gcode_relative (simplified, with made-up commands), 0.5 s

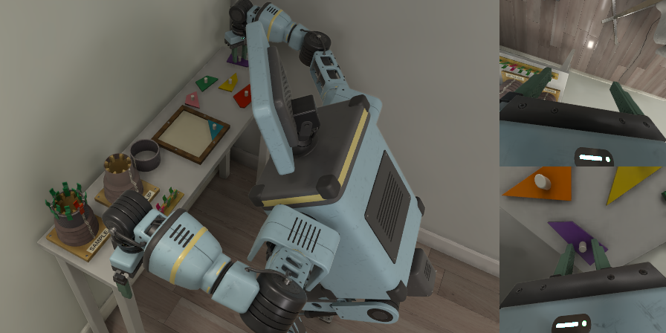R 574 -595 22, 0 0 -100, 58 81 0, 32. L 370 470 281, 0 0 -100, 0 100 0, 110. Base. Camera 5 883 1267, 20 -61 -77, -93 -37 5

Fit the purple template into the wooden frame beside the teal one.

T1 G91 G1 X-0.4 Y-0.1 Z0.0 A0.0 B0.0 C0.0 S0.3
